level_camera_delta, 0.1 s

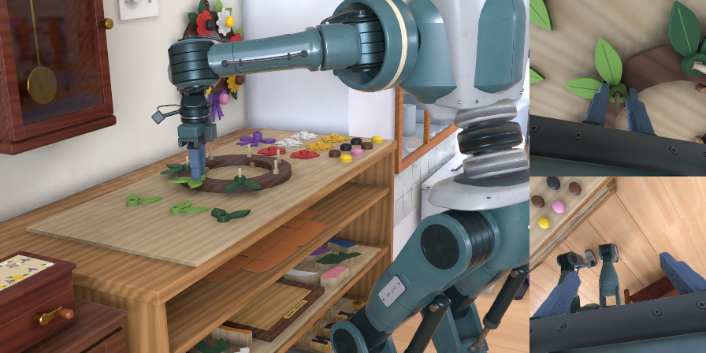R 416 219 1820, 0 100 0, 82 0 57, 110. L -169 448 1578, 0 100 0, 24 0 97, 24. Base. Camera 492, -1 28 96, 100 4 0

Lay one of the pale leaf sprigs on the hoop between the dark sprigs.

R500500500 L500500500500500500515
